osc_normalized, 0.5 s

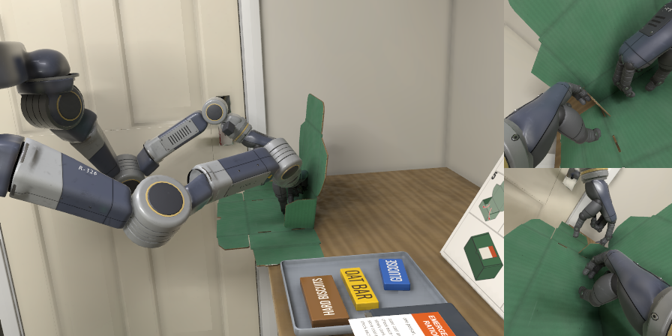R 585 228 843, 7 31 -95, 22 92 32, 25, tips 16 29 124, 23 68 125, 6 68 125, -10 40 66, -22 39 60. L 574 349 880, 17 -3 -99, -99 2 -17, 61, tips 15 -9 124, 23 -85 125, 6 -85 125, -10 -40 66, -21 -39 60. Base. Camera 471 -860 1247, 3 96 -27, 100 -5 -6

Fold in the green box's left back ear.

[0.000, 0.000, 0.000, 0.000, 0.000, 0.000, 0.15, -0.005, -0.024, -0.001, 0.000, 0.000, 0.000, 0.000, 0.000, 0.000, 0.000, 0.000, 0.000, 0.000, 0.000, 0.000, 0.097, -0.272, -0.155, -0.153, 0.012, -0.041, -0.25, 0.000, 0.000, 0.000, 0.000, 0.000, 0.000, 0.000, 0.000, 0.000, 0.000, 0.000, 0.000, 0.000, 0.000, 0.000, 0.000, 0.000, 0.000]
